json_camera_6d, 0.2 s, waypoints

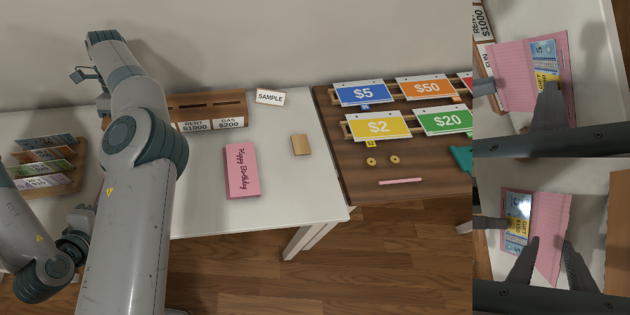R -292 -33 735, -3 81 59, 12 -59 80, 41. L -308 124 703, 10 -32 94, -6 94 32, 0. Base. Camera 1487, -2 -50 -87
{"right": {"position": [-0.292, -0.033, 0.735], "rotation": [-0.993, -0.090, 0.080, 0.117, -0.586, 0.802], "gripper": 0.041}, "left": {"position": [-0.308, 0.124, 0.703], "rotation": [0.994, 0.087, -0.071, -0.060, 0.944, 0.324], "gripper": 0.000}, "base": [0.000, 0.000, 0.000]}

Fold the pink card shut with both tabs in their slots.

{"right": {"position": [-0.293, -0.031, 0.716], "rotation": [-0.993, -0.089, 0.082, 0.118, -0.573, 0.811], "gripper": 0.040}, "left": {"position": [-0.308, 0.126, 0.708], "rotation": [0.994, 0.089, -0.069, -0.063, 0.948, 0.312], "gripper": 0.001}, "base": [0.000, 0.000, 0.000]}
